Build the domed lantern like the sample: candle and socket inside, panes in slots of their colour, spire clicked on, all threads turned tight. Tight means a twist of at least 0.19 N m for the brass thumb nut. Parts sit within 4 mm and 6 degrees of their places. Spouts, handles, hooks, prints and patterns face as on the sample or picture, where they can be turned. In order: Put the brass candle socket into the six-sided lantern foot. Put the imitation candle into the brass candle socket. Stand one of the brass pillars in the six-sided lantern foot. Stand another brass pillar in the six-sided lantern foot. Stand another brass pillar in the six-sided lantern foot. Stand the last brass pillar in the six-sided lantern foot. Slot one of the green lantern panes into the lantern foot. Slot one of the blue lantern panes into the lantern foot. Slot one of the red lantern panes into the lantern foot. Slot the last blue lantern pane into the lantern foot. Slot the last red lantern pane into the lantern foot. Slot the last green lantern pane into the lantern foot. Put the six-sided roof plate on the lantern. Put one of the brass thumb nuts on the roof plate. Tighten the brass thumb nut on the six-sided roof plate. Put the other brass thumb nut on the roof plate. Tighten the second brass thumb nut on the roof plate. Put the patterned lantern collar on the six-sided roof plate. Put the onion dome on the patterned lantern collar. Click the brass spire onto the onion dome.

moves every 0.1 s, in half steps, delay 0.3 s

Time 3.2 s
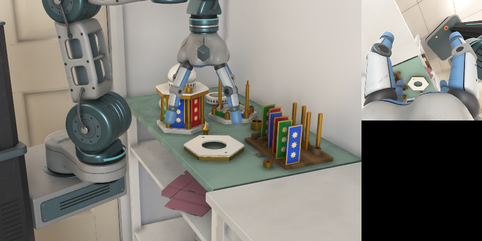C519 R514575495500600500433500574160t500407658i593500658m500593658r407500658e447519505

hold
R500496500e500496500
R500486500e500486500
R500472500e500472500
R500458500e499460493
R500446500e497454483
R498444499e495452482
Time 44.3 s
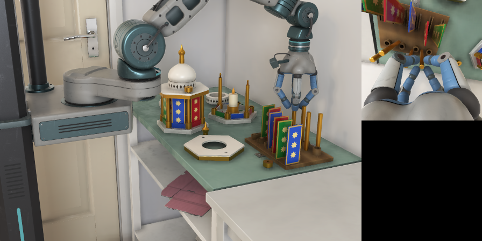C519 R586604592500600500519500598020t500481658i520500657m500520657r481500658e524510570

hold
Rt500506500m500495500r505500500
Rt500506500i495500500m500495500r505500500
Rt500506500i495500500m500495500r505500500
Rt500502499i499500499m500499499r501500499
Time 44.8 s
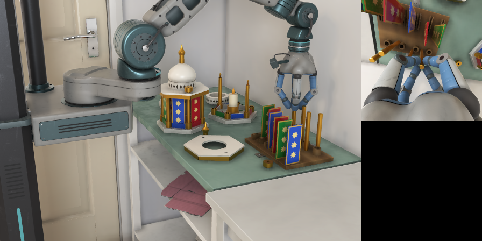C519 R586604592500600500519500598012t500485658i516500657m500516658r484500658e524510570

Rt500507496i491500495m500489494r510500494
Rt500513491i481500488m500480487r520500487
Rt500517489i475500484m500474483r526500483
Rm500475484r524500485
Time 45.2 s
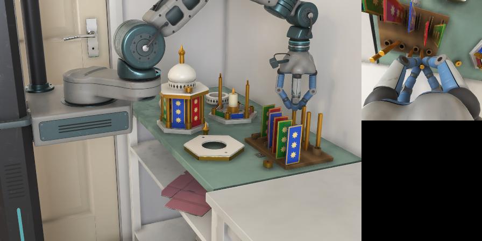C519 R586604592500600500519500598009t500487659i515500658m500515658r486500658e524510570

Ri477500485
Rt500516491
hold
hold
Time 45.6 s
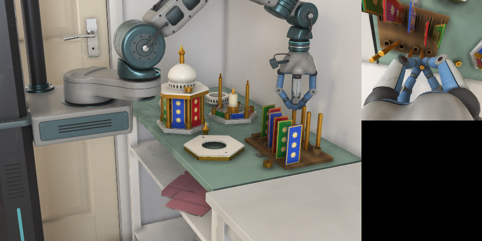C519 R586604592500600500519500598006t500488657i513500656m500513657r488500657e524510570

R500488500
R500474500
R500456500e489490493
R500440500e485488491
R500418500
R500404500
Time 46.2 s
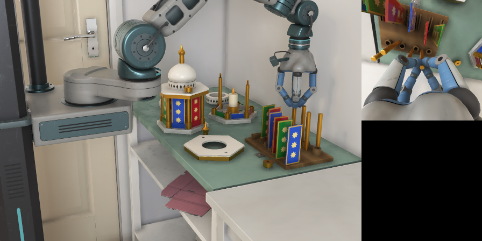C519 R586601592500600500519500598006t500488657i513500656m500513657r488500657e523509570

R500402500
R500408502
R495424512
R490444529
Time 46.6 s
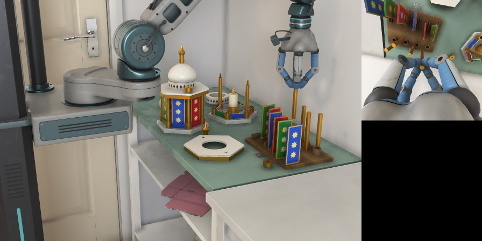C519 R586585592501600500519500598006t500488657i513500656m500513657r488500657e519505568

R480462555
R470478578
R464490595
R464500601
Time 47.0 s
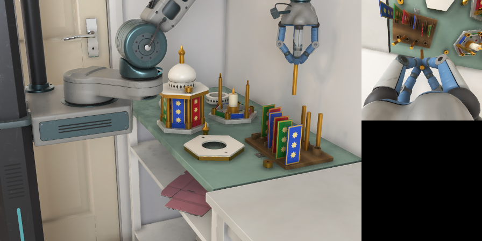C519 R585569595501600500519499598006t500488657i513500656m500513657r488500657e517501570

R463504603
R463506603
R462506601e494510550
R458508599e494512550
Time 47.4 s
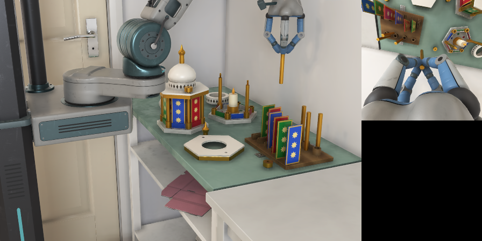C519 R578566614500600500519500598006t500488657i513500656m500513657r488500657e515500579

R456510597
R454512599
R454514599
R454518597
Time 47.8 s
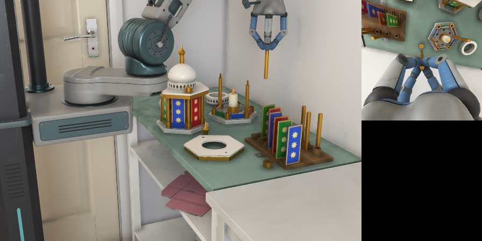C519 R570567635500600500519500598006t500488657i513500656m500513657r488500657e513501591

R456528591
R461542581
R473550560
R483552537
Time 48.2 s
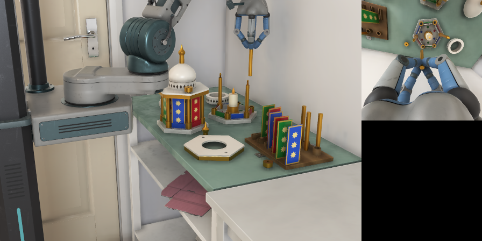C519 R560570656500600500519500598006t500488657i513500656m500513657r488500657e511503603

R493544515
R496534506
R500522500
R500512500
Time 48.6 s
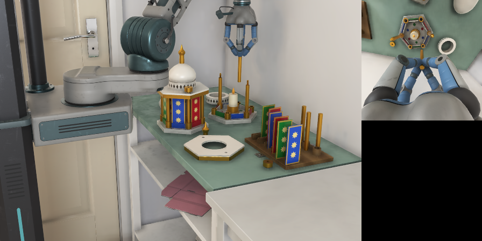C519 R554581670500600500519500598006t500488657i513500656m500513657r488500657e510507613

R500506498
R500504500
hold
R500502500
